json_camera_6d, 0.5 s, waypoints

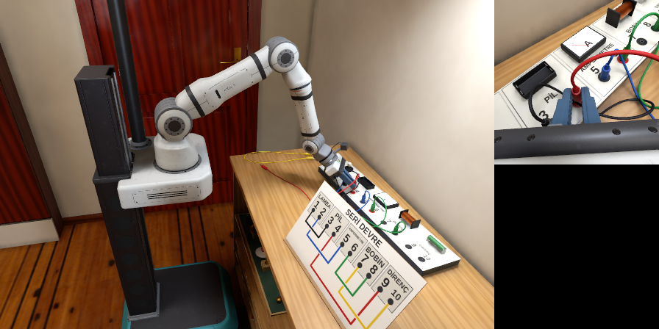R 409 74 1316, 70 70 11, -35 48 -80, 12. Base. Camera 817, 2 -85 -53
{"arm": {"position": [0.409, 0.074, 1.316], "rotation": [0.616, -0.524, -0.588, -0.354, 0.483, -0.801], "gripper": 0.012}, "base": [0.000, 0.000, 0.000]}

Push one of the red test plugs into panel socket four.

{"arm": {"position": [0.394, 0.070, 1.318], "rotation": [0.616, -0.524, -0.588, -0.354, 0.483, -0.801], "gripper": 0.000}, "base": [0.000, 0.000, 0.000]}
